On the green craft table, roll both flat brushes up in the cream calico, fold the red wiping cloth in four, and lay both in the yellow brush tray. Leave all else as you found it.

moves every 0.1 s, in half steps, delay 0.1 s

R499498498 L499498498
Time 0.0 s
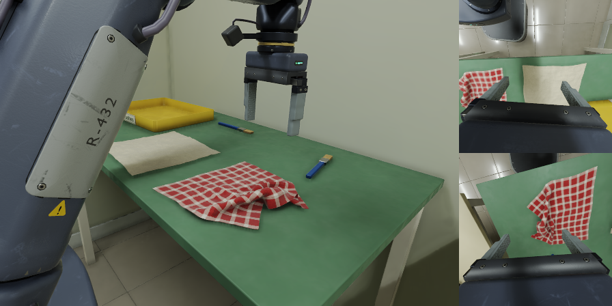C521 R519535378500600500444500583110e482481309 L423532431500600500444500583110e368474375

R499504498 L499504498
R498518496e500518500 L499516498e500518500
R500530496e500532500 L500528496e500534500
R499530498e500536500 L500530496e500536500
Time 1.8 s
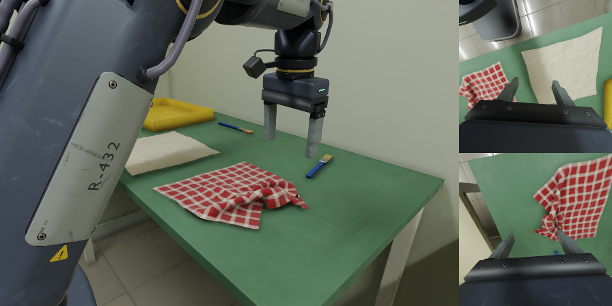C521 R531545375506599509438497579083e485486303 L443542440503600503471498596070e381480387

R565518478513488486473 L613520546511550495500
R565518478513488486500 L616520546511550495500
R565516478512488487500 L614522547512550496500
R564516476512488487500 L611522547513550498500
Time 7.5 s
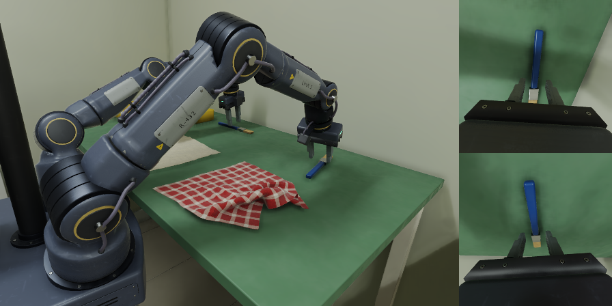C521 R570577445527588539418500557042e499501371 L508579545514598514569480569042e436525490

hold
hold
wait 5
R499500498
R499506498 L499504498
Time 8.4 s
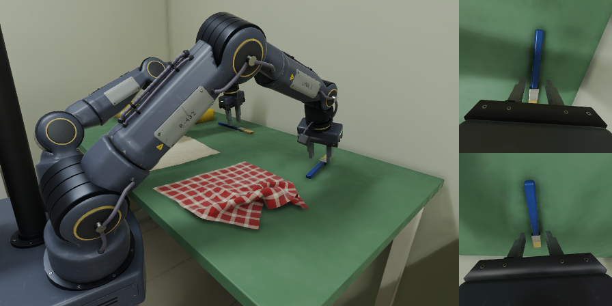C521 R570577445527588539418500557042e499501371 L508579545514598514569480569042e436525490

R499510498 L499510498
R497512499 L496512497
R497510499 L496510497
R497510499 L497508499
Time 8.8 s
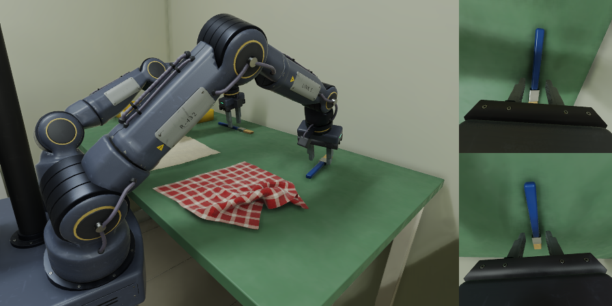C521 R570579445527588539418500557042e500501372 L508581545514598514569480569042e436525491

R499510498 L497510499
R499510498 L497512499
R499510498 L497510499
R497510499 L498510496
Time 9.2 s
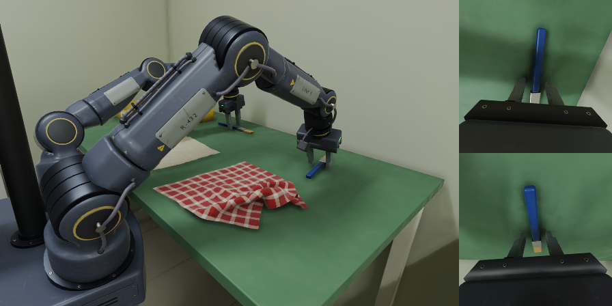C521 R570582445527588539418500557042e500502372 L508583545514598514569480569042e435525491

R499498498 L499498498
R499492498
hold
L496498497
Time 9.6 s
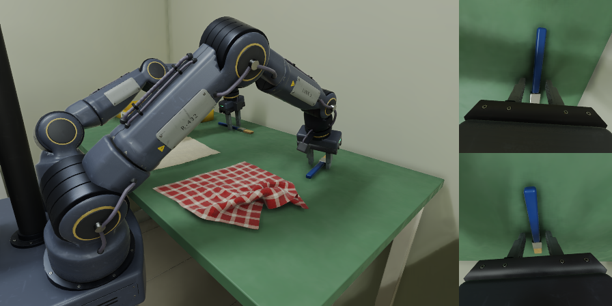C521 R570582445527588539418500557042e501502372 L508583545514598514569480569042e435525491

hold
hold
R497502499 L499500498500498500500
R497504499
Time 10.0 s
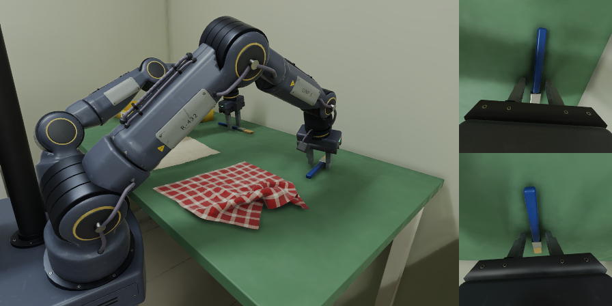C521 R570582445527588539418500557042e500502372 L508583545514598514569480569042e435525491

R499506498
R499506498502500499500
hold
hold
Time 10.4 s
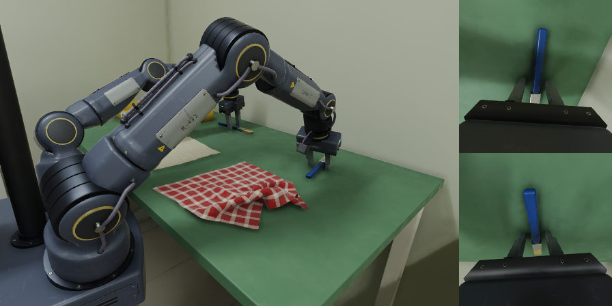C521 R570584445527588540418500557042e501503372 L508583545514598514569480570042e435525491

hold
R500498500500500500460 L499502498502500499460
R500498500500500500460 L499502498502500499460
R499498498500500500460 L499502498500500500460
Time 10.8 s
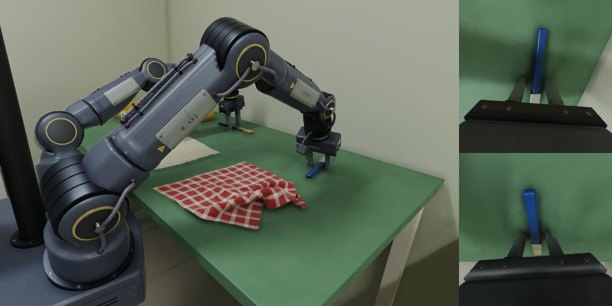C521 R570584445527588540418500557042e501503372 L508583545514598515569480570042e435525491

hold
R499498498500500500471 L499500498500500500462
L497498499
hold
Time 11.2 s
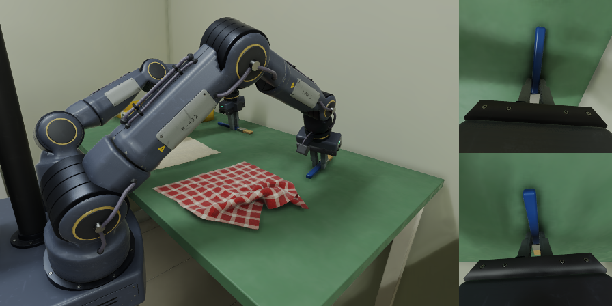C521 R570584445527588540418500557015e501503372 L508584545514598514569480570016e436526491

hold
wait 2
R495486496 L496484497
R493472495500498500500 L495470496
R482452491500496500500 L490452489
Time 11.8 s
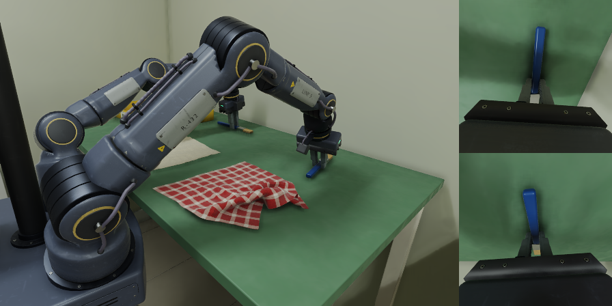C521 R570582445527588540418500557015e501502372 L508582545514598514569480570016e435525491

R469444491497490499500 L481444480500502500500
R440448497494474501500 L461448464497504504500
R410462503490458503500 L442462444494506505500
R387472508490448503500 L430474433495510507500
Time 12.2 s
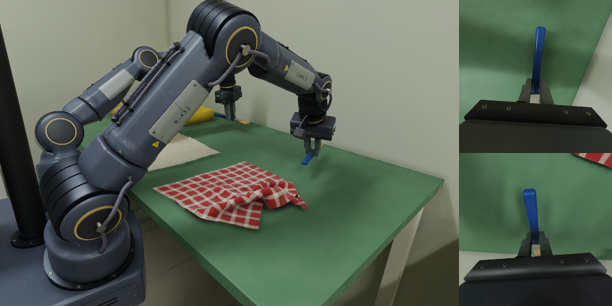C521 R561572444522589540411501546015e496497367 L502572540512598513570482569016e431516489

R375478510493442504500 L423478425493512508500
R370482510496438505500 L422480423493510508500
R370482510497438504500 L422480423493510508500
R371482512500438504500 L422480421491512509500
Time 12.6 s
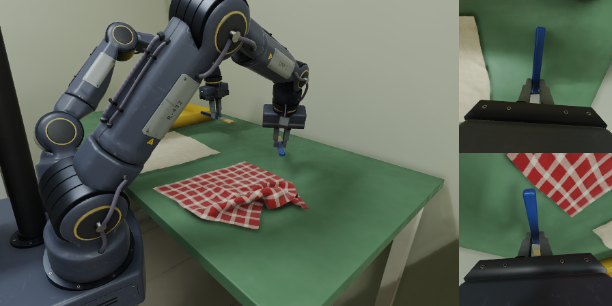C521 R535568447502591541400501505015e491492361 L487568524508599508576488564016e414500485

R374480513505438504500 L422480423491512509500
R378482511506440504500 L424482426493510508500
R385482507508446503500 L429482431493510508500
R409486506508458503500 L442486444492508506500
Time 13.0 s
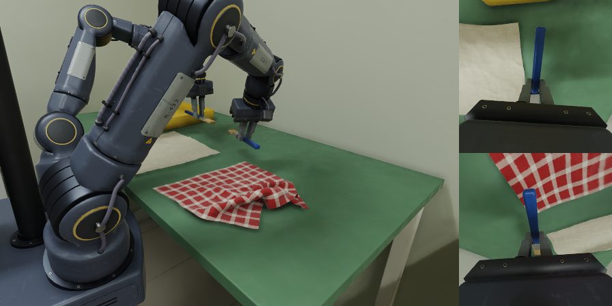C521 R509564449483590540408499462015e489489357 L471564509503600503581495558016e399489478

R437490505508470503500 L460490462496506505500
R470496502505484502500 L481494480
hold
L499498498498500501500
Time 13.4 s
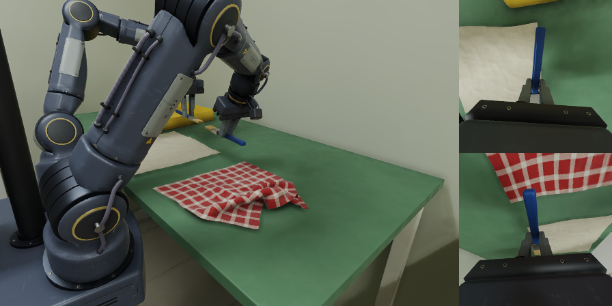C521 R498562450474588540417501445015e488489355 L464562502501600500584499555016e392486474

hold
hold
hold
B495505502
